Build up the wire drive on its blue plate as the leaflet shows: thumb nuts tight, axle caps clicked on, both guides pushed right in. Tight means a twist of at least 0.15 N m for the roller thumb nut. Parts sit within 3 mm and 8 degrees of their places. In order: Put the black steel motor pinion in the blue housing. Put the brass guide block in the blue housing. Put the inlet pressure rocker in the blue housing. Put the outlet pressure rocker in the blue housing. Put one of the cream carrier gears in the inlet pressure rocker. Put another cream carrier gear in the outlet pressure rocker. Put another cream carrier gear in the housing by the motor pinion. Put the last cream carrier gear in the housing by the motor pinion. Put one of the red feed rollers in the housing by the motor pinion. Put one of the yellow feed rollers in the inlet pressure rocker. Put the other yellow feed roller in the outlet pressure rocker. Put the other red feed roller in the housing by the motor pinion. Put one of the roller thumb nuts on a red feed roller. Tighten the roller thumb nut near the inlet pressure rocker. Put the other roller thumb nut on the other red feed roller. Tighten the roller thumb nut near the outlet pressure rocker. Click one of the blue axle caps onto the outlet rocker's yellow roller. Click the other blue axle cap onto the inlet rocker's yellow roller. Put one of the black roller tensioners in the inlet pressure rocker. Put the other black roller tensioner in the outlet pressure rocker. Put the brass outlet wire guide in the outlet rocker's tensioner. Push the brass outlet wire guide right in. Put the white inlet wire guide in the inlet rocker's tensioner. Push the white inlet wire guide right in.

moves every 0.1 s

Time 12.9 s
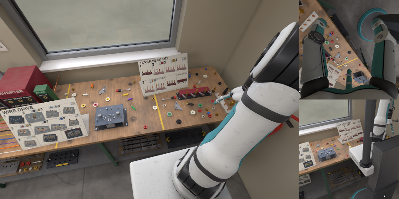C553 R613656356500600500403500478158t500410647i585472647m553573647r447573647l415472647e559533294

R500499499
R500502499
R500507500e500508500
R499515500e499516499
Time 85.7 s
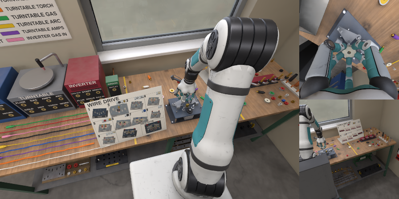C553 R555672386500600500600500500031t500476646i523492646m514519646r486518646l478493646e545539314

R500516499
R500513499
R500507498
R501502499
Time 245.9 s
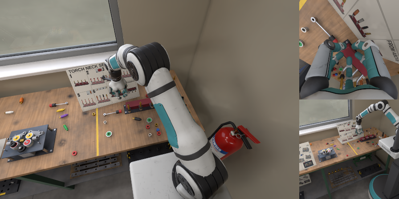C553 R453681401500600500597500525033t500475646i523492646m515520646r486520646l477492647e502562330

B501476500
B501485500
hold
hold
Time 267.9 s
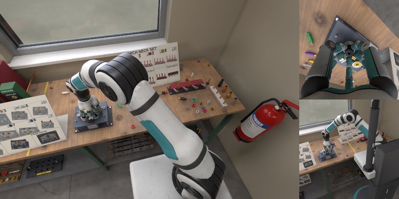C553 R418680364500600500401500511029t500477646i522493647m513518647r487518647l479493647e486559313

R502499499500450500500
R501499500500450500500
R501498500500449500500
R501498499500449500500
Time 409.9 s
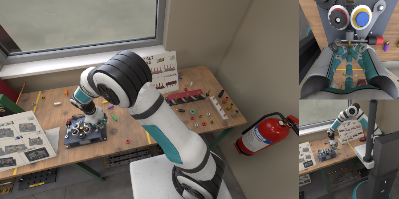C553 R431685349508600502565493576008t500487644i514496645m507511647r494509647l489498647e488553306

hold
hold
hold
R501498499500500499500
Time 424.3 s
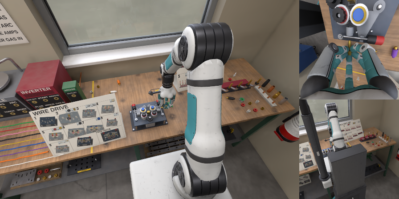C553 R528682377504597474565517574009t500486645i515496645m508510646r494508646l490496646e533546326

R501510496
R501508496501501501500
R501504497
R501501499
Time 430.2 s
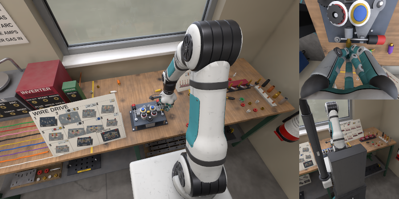C553 R528686377502600492567505574000t500492648i512496649m504504650r494508652l490497652e534542320

R495500497r507489494l511504495
R495500497t500512493i483505489m490486490r513481488l521507488
R494500497t500521486i471509478m482473478r523469475l536511475
R494500497t500528479i462511467m476465465r529460462l545514463
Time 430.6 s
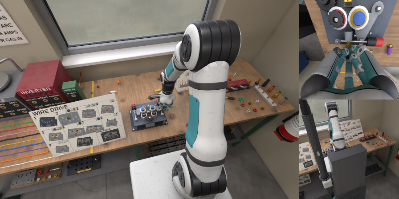C553 R526686376502600492567505574000t500493646i511498648m502503649r494508652l491497651e533542320

R494501496m476466466
R495501496t500528480m476467466
R496500497l544515463
R496500497r529462462l545515463
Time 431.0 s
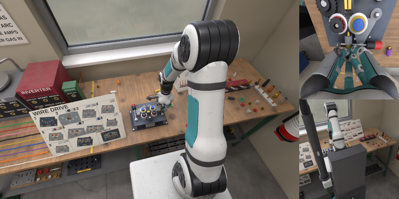C553 R524686376502600492567505574000t500494647i510498647m501503649r494507652l492497651e532542320

hold
hold
R499491498
R502481500i464510469m477467467r527464466l542513467
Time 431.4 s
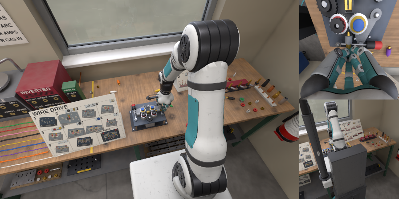C553 R524685376502600492567505574000t500494647i510498647m501503649r494507652l492497651e532542319

R509476508t500519486i473508478m483476478r522471475l533511476
R517476519501501500500t500501496i491502492m496495492r508490489l510503492
R525485529501502500500t500489500i505498499m508510499r496507497l492497497
R529496536501502500500t500489500i506497499m509512499r496507495l488496498
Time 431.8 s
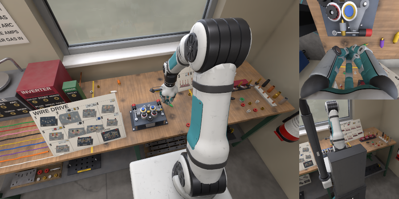C553 R531676384502600493568504573002t500491645i512496647m503504647r493509650l490497650e536540318

R531502538502502500500m508510499l491497498
R531503537502502500500l496499498
R530504536502502500500
R530505536502502500500
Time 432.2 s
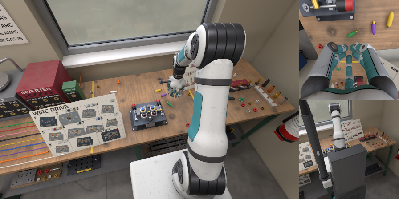C553 R544677401501600495570503571019t500482646i517494646m511514646r490514646l483494647e541547327

R530505537503502500500
R530505537503502500500
R530504537502502500500
R529504536502502500500
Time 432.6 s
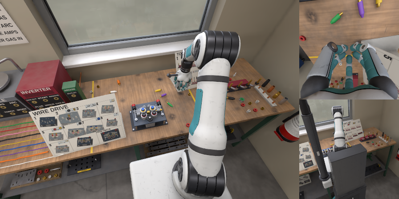C553 R556680415500600497572502569020t500482646i517494646m511514646r490515646l483494647e547557337

R526505533503501500500
R522504527502501500500
R513502514501501500500
hold
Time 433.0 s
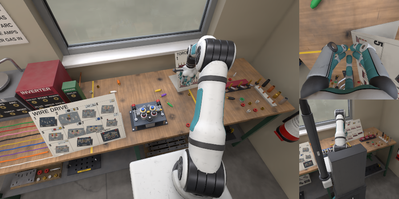C553 R566682429500600499574501568020t500482646i517494646m511514646r490515646l483494647e552566343

hold
hold
hold
R500499500
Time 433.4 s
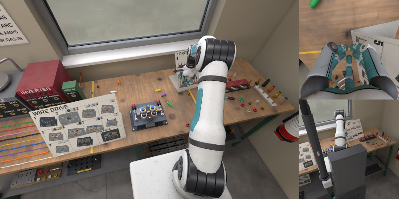C553 R567682429500600500574500568020t500482646i517494646m511514646r490515646l483494647e552566343

B500498500
B500491500
B501482500
B502473500
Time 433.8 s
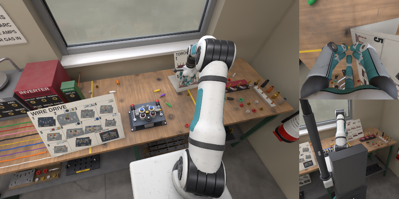C553 R567681429500600500574500568020t500482646i517494646m511514646r490515646l483494647e554566344

B502464499
B502456499
B502449499
B502443499
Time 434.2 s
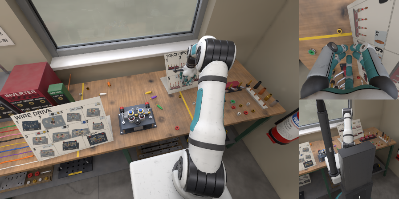C553 R567682429500600500574500567020t500482646i517494646m511514646r490515646l483494647e552566343

B503438499
B503435500
B503434500
B503433499
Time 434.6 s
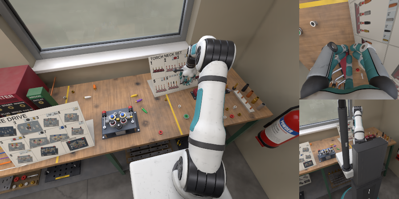C553 R567682429500600500574500568020t500482646i517494646m511514646r490515646l483494647e555566344

B503433498
B503435499
B503438499
B503442499
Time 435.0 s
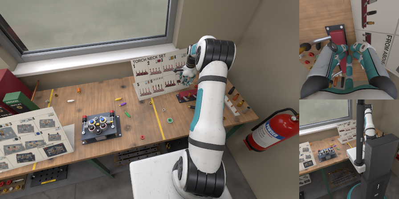C553 R566682429500600500574500568020t500482646i517494646m511514646r490515646l483494647e555566344

B503448499
B502455500
B502463500
B501472500
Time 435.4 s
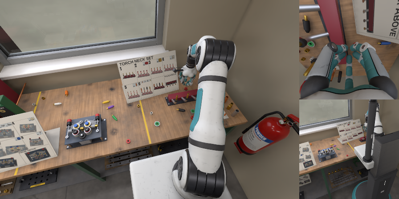C553 R566682429500600500574500568020t500482646i517494646m511514646r490515646l483494647e551566343

B501481499
B500489499
hold
hold
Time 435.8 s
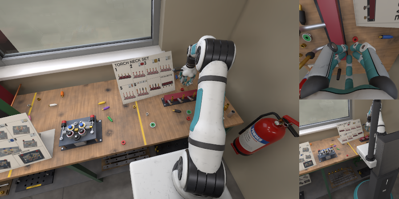C553 R566682429500600500574500568020t500482646i517494646m511514646r490515646l483494647e551566343

hold
hold
hold
R505502506500502500500
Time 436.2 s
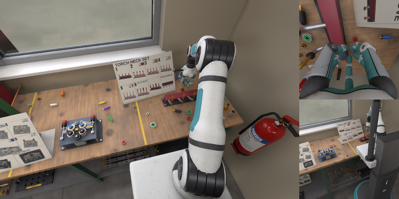C553 R567682429500600500574500568020t500482646i517494646m511514646r490515646l483494647e552566343

R511505514500505500500
R516508522500507500500
R519510526501508500500
R520513527501508500500
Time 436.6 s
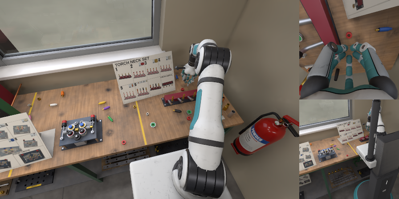C553 R573686438500600500580500560020t500482646i517494646m511514646r490515646l483494647e555577349

R519514524501508500500
R513514517500507500500
R507512510500505500500
R503507504
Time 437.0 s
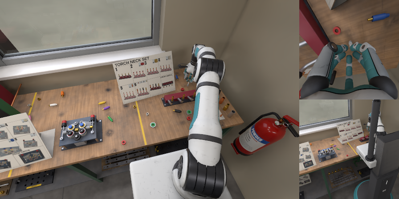C553 R579691446499600499585501552020t500482646i517494646m511514646r490515646l483494647e558592354

hold
R500498499
R500498499
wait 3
R499498499
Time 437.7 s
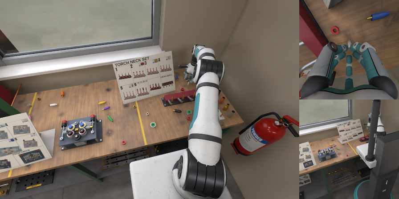C553 R579693447500600500586500551020t500482646i517494646m511514646r490515646l483494647e558593354

hold
hold
hold
R500506499501505500500
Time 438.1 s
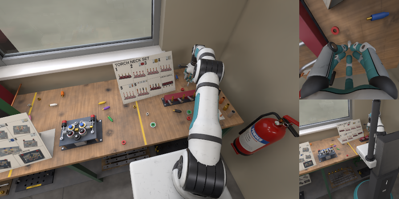C553 R579693447500600500586500550020t500482646i517494646m511514646r490515646l483494647e558593354

R500513499501511499500
R500516499500513499500
R500515499500512500500
R500514499500508500500
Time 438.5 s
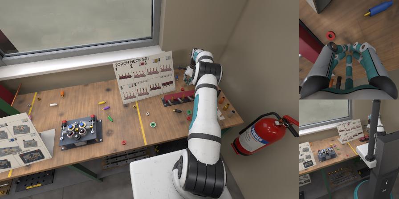C553 R579699447500600500594500535020t500482646i517494646m511514646r490515646l483494647e558596355

R500511499501504500500
R499506498
R500501498
R500499499
Rt500501500i499501500m499500500r501499500l502500500
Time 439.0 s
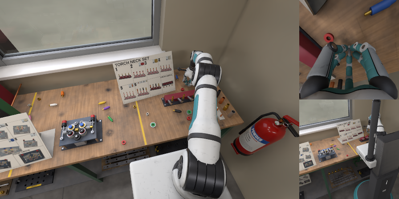C553 R579703447500600501595499532020t500482646i517494646m511514646r490515646l483494647e558598356

Rt500504500i496502500m497497500r503496500l505501500
Rt500504500
Rt500505500i495501500m497497500r503496500l505502500
Rt500504500i495501500m497496500r503496500l505502500
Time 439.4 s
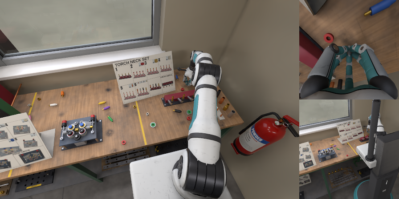C553 R579703447500600501595499532013t500486646i514496647m509512646r492512647l487495647e558598356

Rt500505500i495501500r503496500l505502500
Rt500505500i495502500m497496500r503495500l506502500
Rt500506500i494502500m497495500r504494501l508503501
Rt500501499i496501500m496495500l506502501
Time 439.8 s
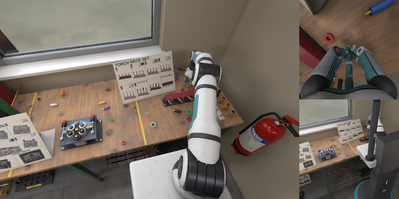C553 R579702447500600501595499532005t500490648i510497648m507509648r494509649l491497649e558598356

Rt500504497i494502496m497496496r504494495l507502494
Rt500507495i489504492m494492493r507490491l512504490
Rt500508495i488504491r507490490l513504489
Rt500507496i489504493r507491492
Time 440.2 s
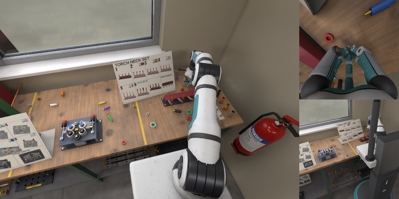C553 R579703447500600501595499532003t500491646i509497647m506508647r494508648l491497648e558598356

hold
Rt500506497
Rl512503493
hold
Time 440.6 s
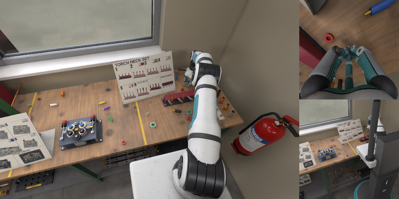C553 R579703447500600501595499532003t500491646i509497647m506508647r494508647l491498648e558598356

R500496499
R500486499
R500475498500499500500
R502469492500494500500
